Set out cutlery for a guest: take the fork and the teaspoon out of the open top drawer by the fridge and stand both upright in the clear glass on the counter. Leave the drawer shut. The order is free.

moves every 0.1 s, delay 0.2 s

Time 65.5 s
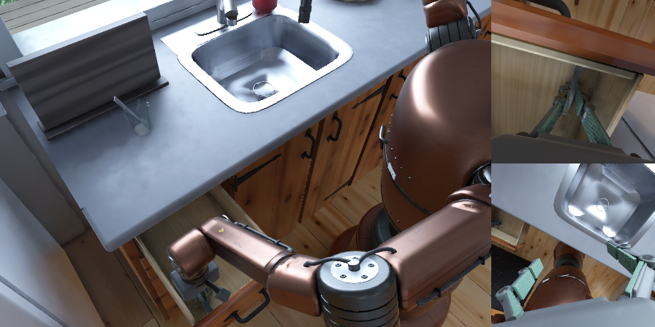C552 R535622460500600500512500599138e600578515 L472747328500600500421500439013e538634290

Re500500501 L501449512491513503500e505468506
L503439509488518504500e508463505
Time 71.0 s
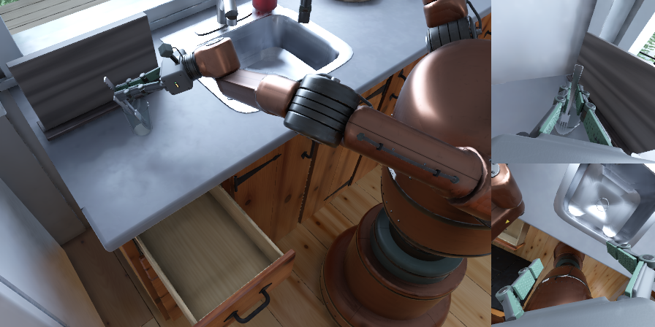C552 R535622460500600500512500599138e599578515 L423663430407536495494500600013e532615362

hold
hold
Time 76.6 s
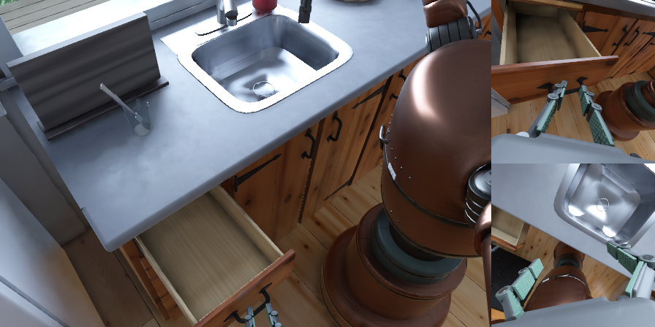C552 R535622460500600500512500599138e599578515 L508728312488559580599500515032e585633253

L467499541e468505514
L464499548e464505517
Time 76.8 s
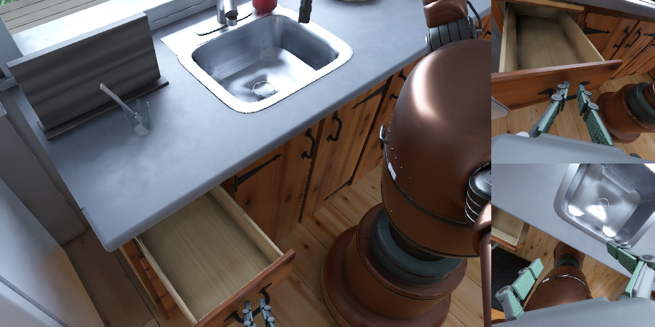C552 R535622460500600500512500599138e599578515 L505728316489559580599499515018e581634254

L460499552e458507522
L457499555500500501500e458508525
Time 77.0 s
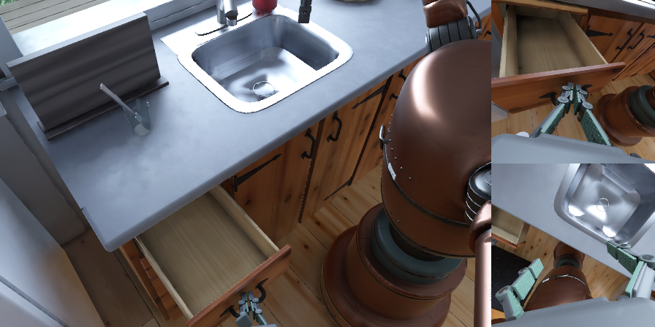C552 R535622460500600500512500599138e599578515 L500728322488559580599499515000e577635256

L456499557
L456499557
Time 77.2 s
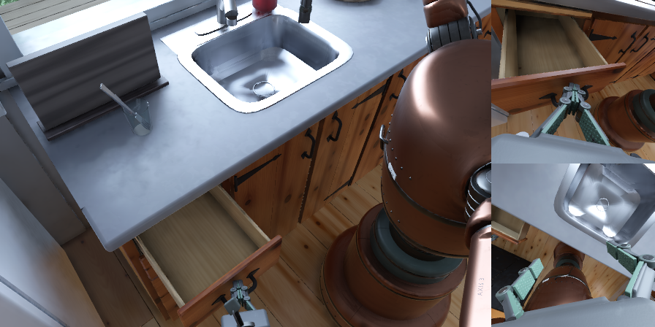C552 R535622460500600500512500599138e599578515 L494728329489559580599499515000e571636259

L456499556
L457499555
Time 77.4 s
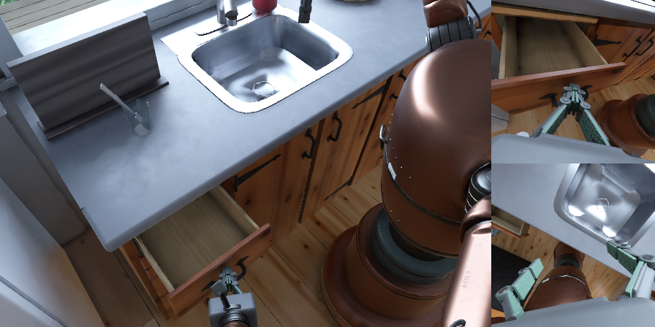C552 R535622460500600500512500599138e599578515 L487728338489559580599500514000e563638263

L459499552e460509537
L463499548
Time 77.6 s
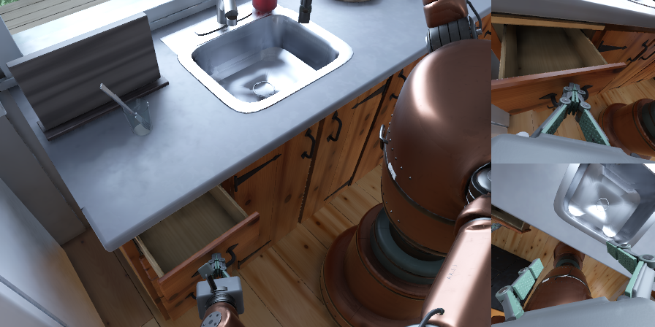C552 R535622460500600500512500599138e599578515 L480728347489559580599500514000e557640268

L467499542
L471499537
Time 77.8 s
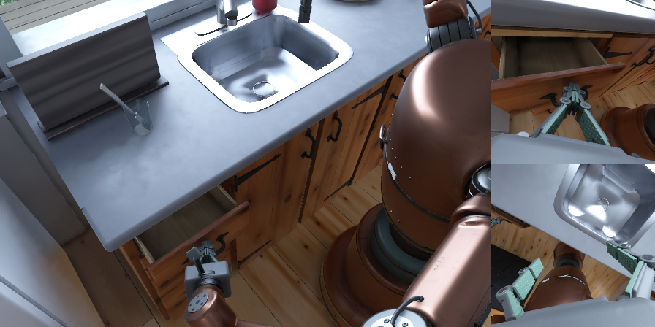C552 R535622460500600500512500599138e599578515 L473728356489559580599500514000e550642274

L475499532
L479499527
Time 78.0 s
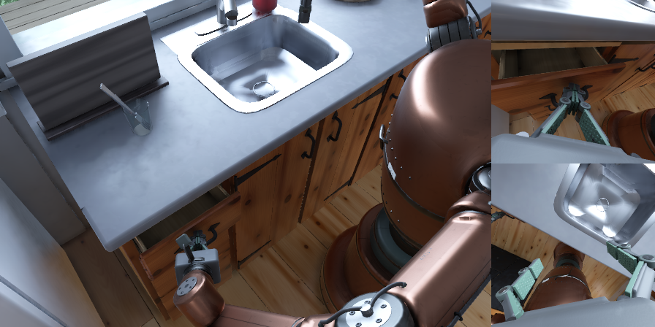C552 R535622460500600500512500599138e599578515 L468728363489559580599500514000e545643279

L483499521
L487499516
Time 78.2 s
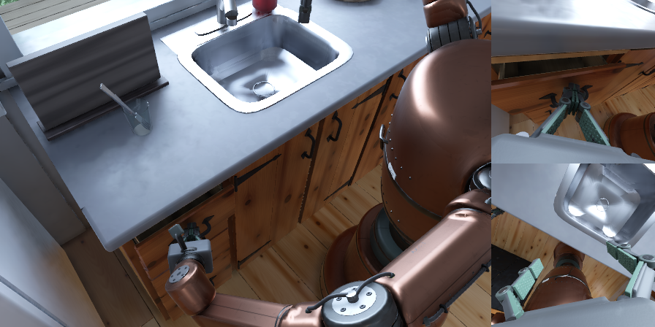C552 R535622460500600500512500599138e599578515 L463728368489559580599500514000e541644284

L492499510
hold
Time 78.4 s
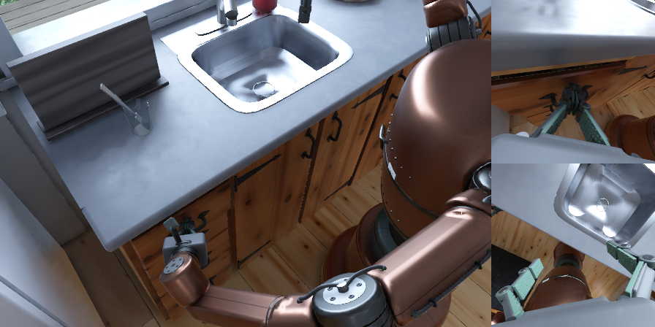C552 R535622460500600500512500599138e599578515 L460728372489559580599500514000e538645287

hold
hold
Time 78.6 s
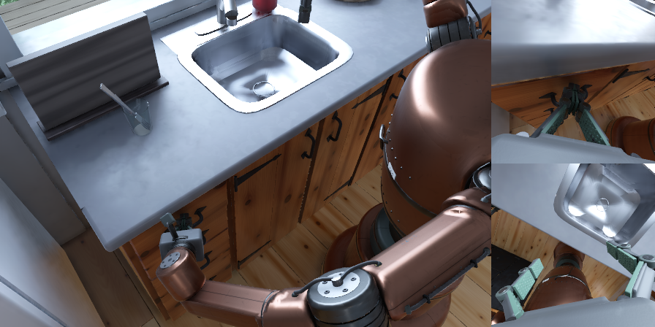C552 R535622460500600500512500599138e599578515 L458727374488559580599500514000e537646289

L501500500
hold
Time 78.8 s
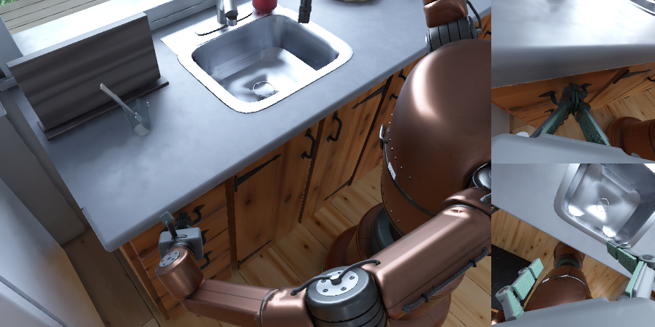C552 R535622460500600500512500599138e599578515 L458728375488559580599500515000e537646290

L505500495500500500540
L512499485500500500540
L520496474500500500540
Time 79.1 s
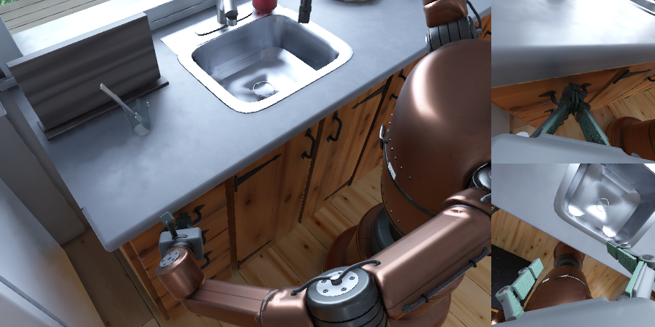C552 R535622460500600500512500599138e599578515 L458728375488559580599500515000e537646290

L526492466500500500540e523486470
L530487463500500500540e527481468
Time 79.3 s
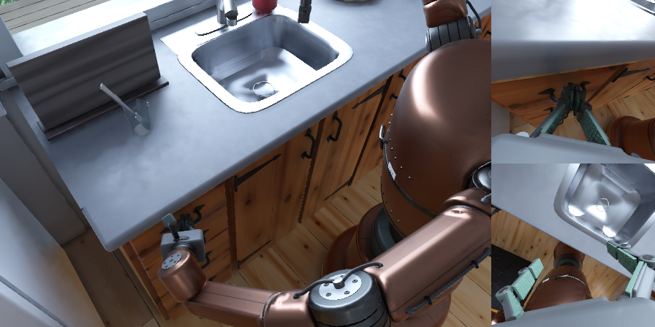C552 R535622460500600500512500599138e599578515 L460728373488559580599500515006e538646288

L530482463500500500540e529478469
L529476465500500500540
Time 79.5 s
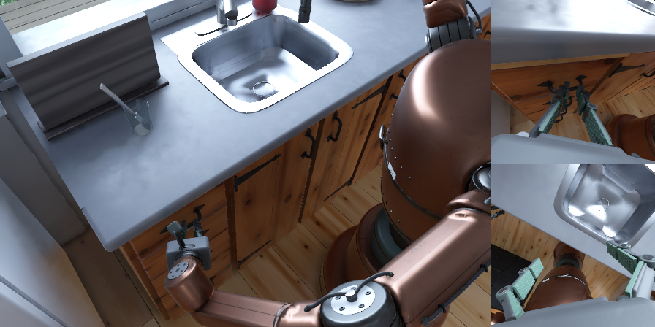C552 R535622460500600500512500599138e599578515 L464726367488559580599500515023e541644283

L526472468500501500540
L522471473500501500540
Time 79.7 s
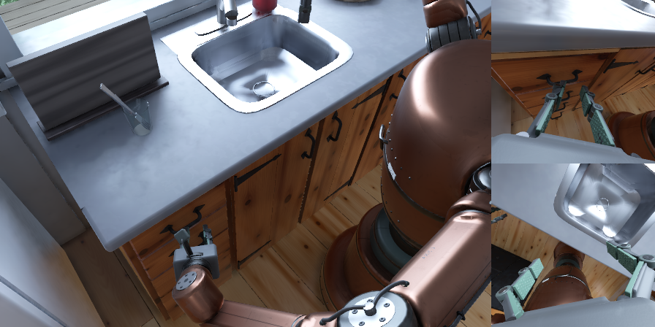C552 R535622460500600500512500599138e599578515 L469723361487559580599501515041e546641278

L517473480500501499540
L512480487500501499540
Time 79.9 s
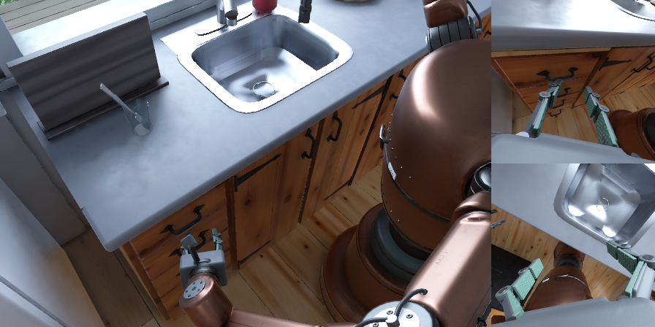C552 R535622460500600500512500599138e599578515 L473719356487559580599501515059e551637273

L506488493500501499540
L503495497500500500540
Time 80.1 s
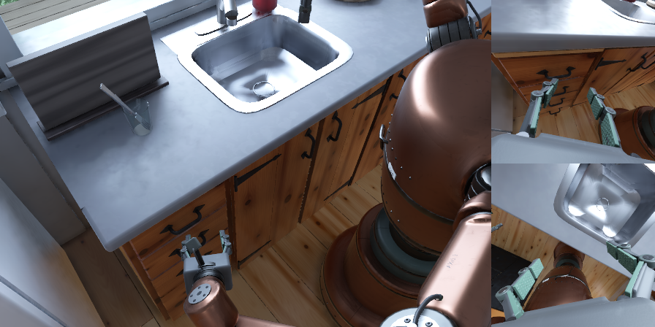C552 R535622460500600500512500599138e599578515 L476715352487559580599501515077e555634270

L501499499500500500540
L500499500500500500539
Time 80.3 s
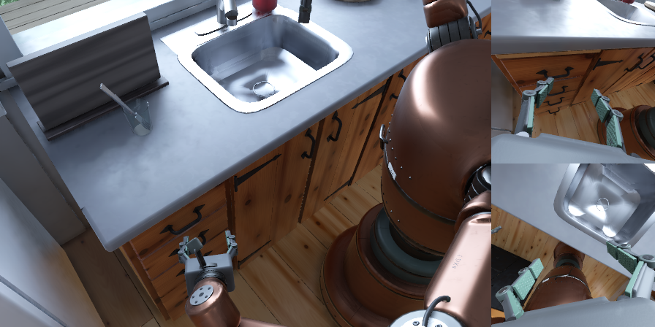C552 R535622460500600500512500599138e599578515 L477713351488559580599500515095e557632269

hold
hold
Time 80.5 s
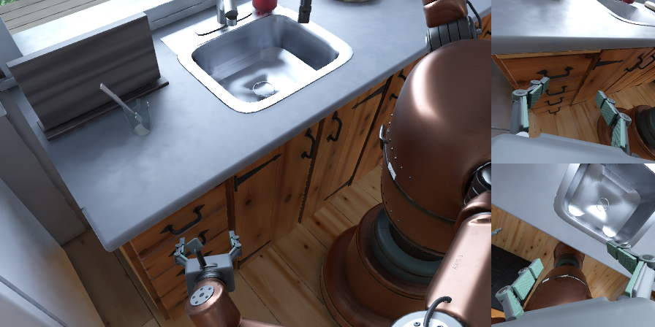C552 R535622460500600500512500599138e599578515 L477713351488559580599500515112e558632269

hold
hold
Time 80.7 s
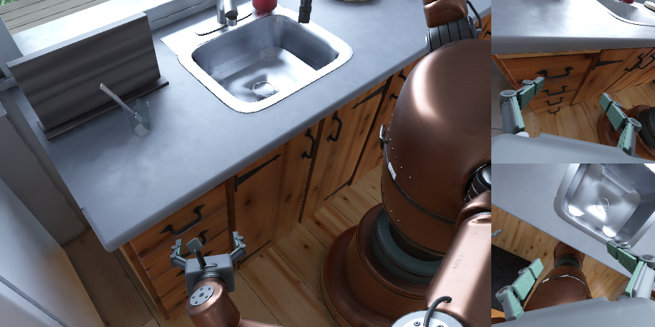C552 R535622460500600500512500599138e599578515 L477713351488559580599500515130e557632269

hold
hold
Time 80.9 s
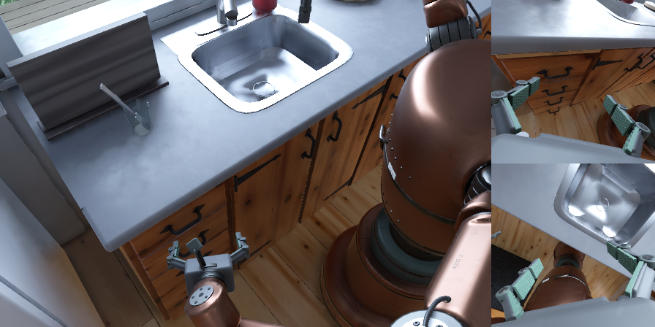C552 R535622460500600500512500599138e599578515 L477713351488559580599500515138e557632269

hold
hold
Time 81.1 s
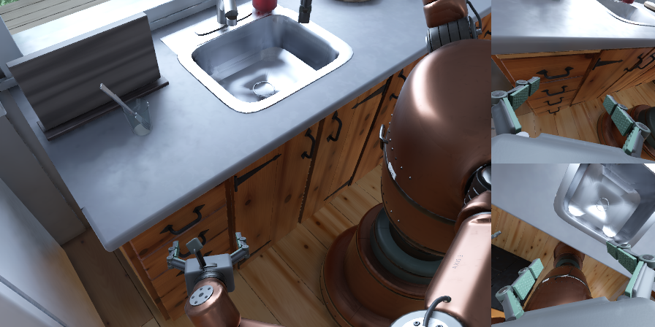C552 R535622460500600500512500599138e599578515 L477713351488559580599500515138e557632269

hold
hold
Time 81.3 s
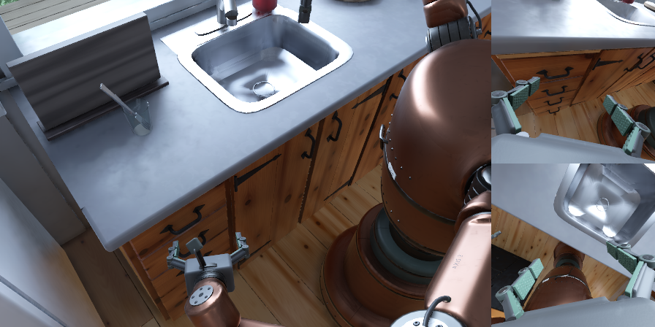C552 R535622460500600500512500599138e599578515 L477713351488559580599500515138e557632269

hold
hold
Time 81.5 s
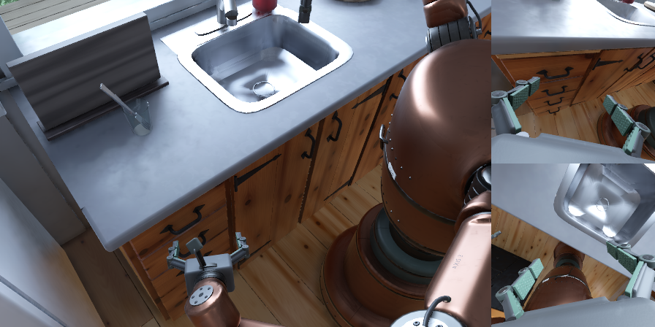C552 R535622460500600500512500599138e599578515 L477713351488559580599500515138e557632269

done
